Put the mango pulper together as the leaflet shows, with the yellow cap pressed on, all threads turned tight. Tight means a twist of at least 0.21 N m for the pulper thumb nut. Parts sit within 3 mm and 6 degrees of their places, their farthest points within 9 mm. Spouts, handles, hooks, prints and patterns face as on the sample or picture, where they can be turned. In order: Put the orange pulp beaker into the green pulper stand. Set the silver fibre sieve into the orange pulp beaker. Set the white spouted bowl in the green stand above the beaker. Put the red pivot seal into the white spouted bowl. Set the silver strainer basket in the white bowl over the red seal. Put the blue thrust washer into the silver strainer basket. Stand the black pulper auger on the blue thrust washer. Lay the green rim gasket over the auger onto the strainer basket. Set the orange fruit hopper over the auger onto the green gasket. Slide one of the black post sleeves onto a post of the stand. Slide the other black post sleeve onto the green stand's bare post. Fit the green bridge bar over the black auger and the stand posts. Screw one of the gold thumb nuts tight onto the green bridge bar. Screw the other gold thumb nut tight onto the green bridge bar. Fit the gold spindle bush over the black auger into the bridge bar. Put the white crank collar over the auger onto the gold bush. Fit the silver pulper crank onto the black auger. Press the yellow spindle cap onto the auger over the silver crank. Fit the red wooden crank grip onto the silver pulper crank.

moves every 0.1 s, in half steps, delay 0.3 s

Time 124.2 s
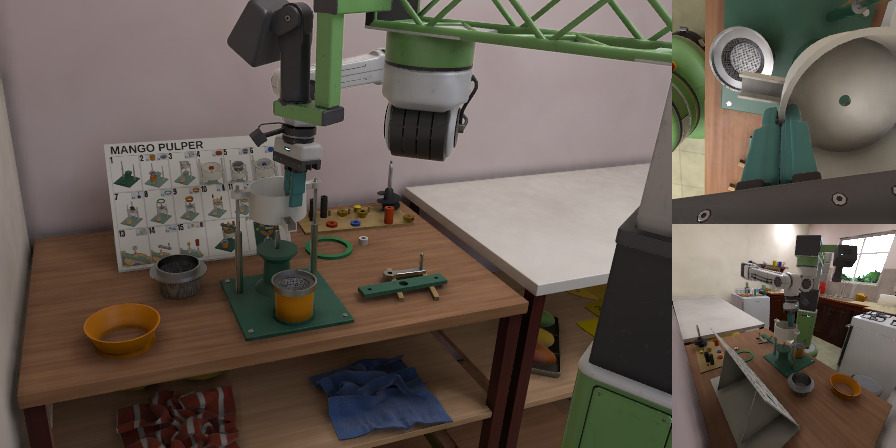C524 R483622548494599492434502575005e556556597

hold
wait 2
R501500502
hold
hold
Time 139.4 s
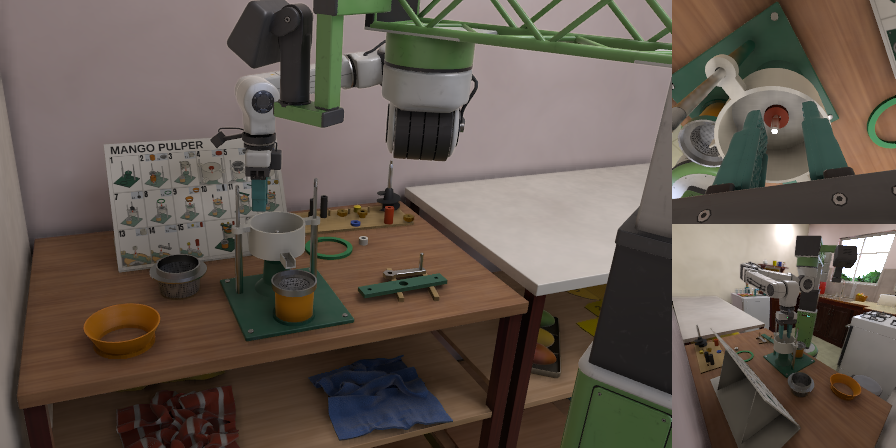C524 R462630564500600500498500600032e535558599

R392526501501500502497
R405540501
R423556500
R446572501
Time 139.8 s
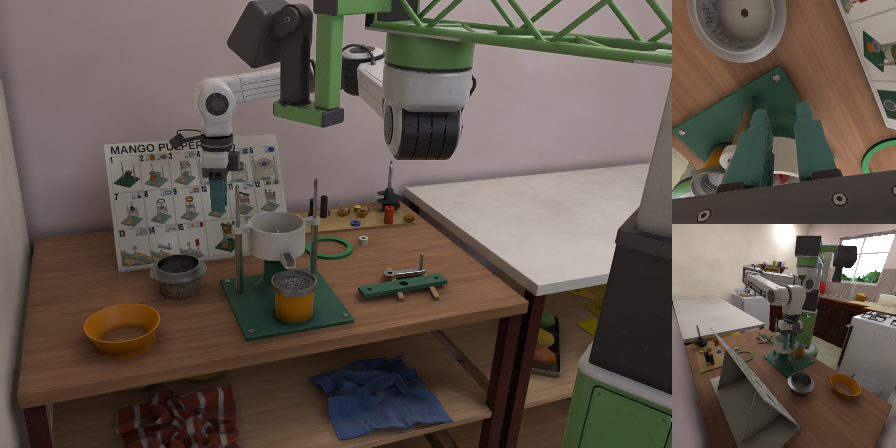C524 R439634567500600500498500600022e515562596

R466580500
R484572500
R493554499
R500530500
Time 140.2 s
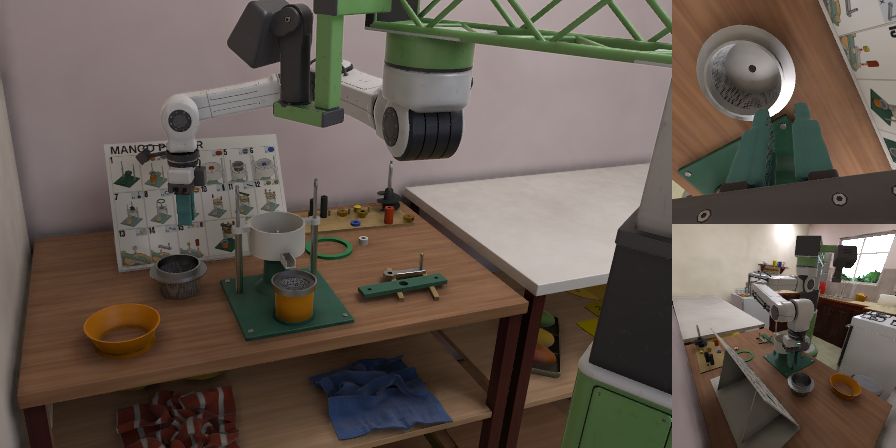C524 R422644567500600500498500600019e500570591

R500512500
hold
hold
R502514499
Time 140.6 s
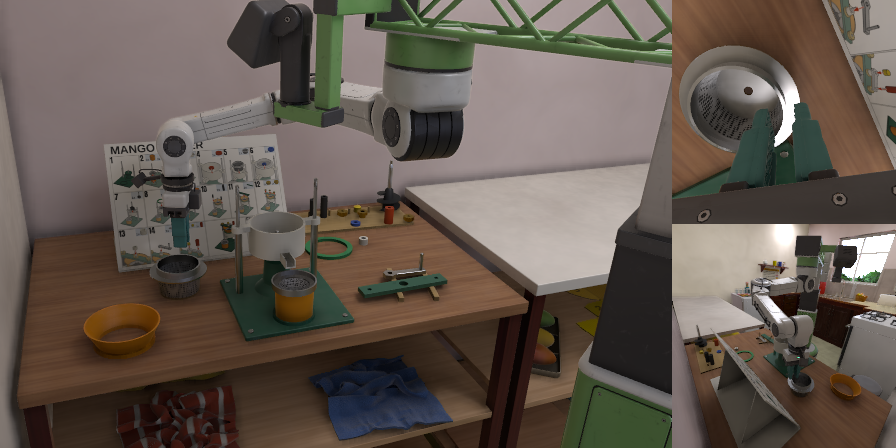C524 R420656567500600500498500600019e497576589

R502530499
R502536499
R500530500
R500524500
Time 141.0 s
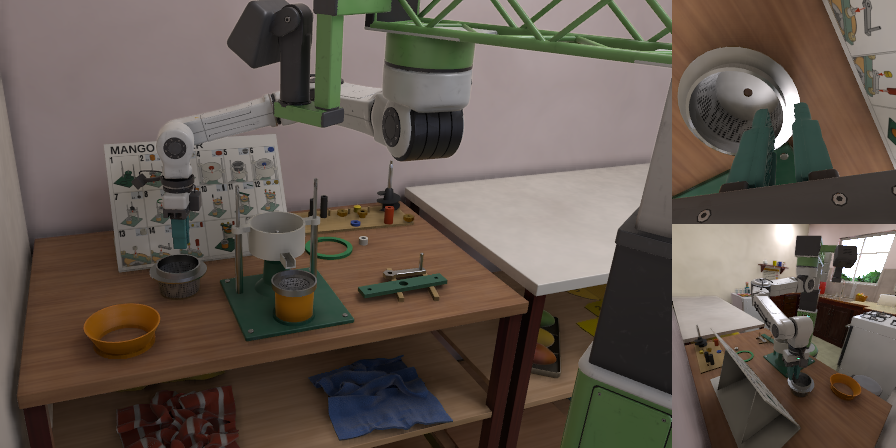C524 R420657567500600500498500600019e497577589

R500516500
hold
hold
R499500498500500500481
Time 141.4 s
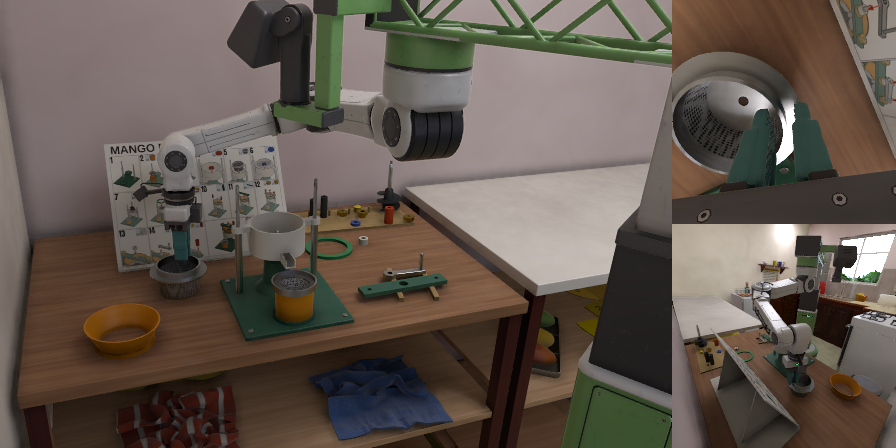C524 R420664567500600500498500600019e497581588

hold
hold
hold
hold
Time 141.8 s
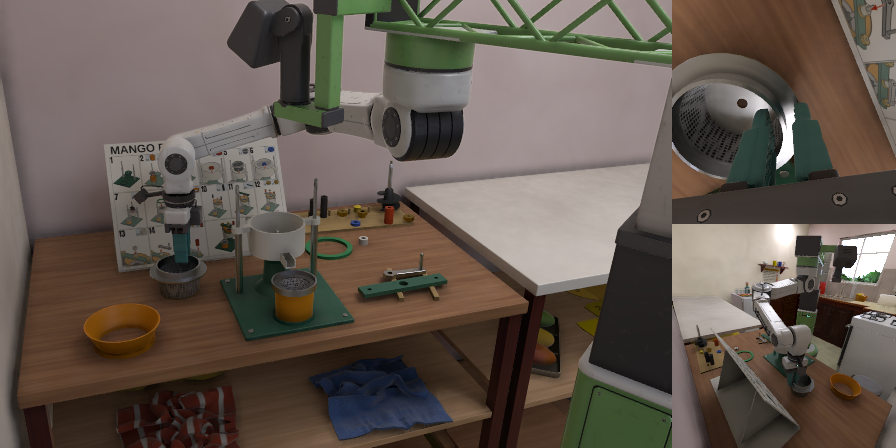C524 R420665567500600500498500600019e496581588

hold
hold
hold
hold
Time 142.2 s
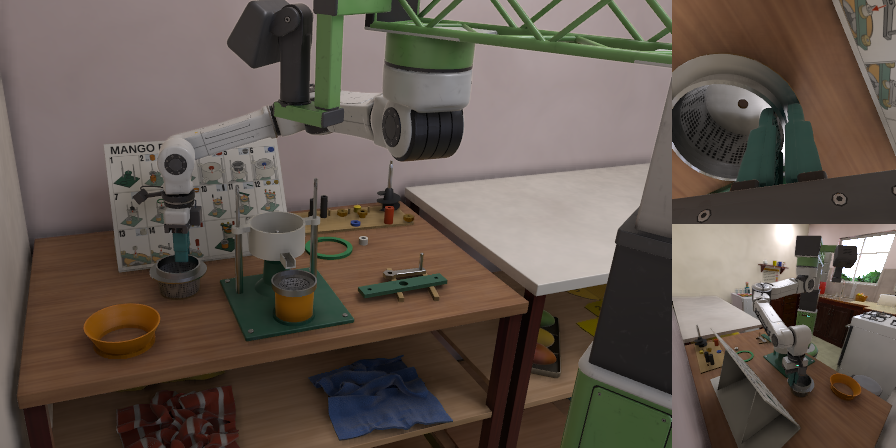C524 R420665567500600500498500600005e496582588

hold
R502474499
R502446499
R500416500
R499398503
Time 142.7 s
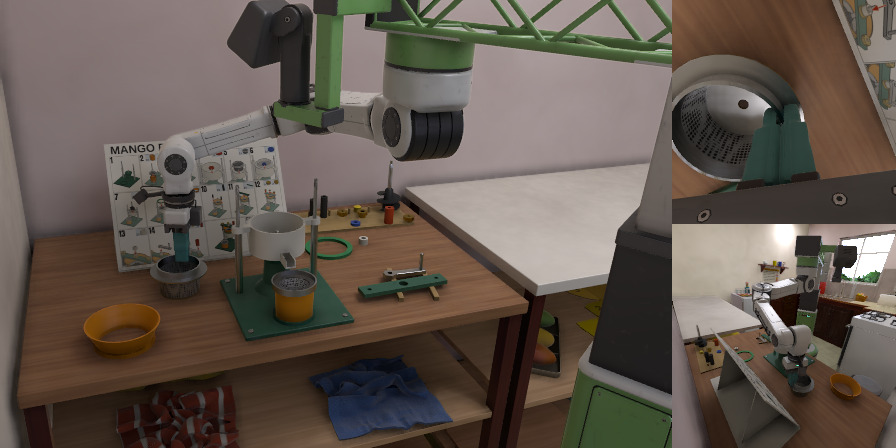C524 R420665567500600500498500600004e496582588

R500386500
R500384500
R500384500
R503384501
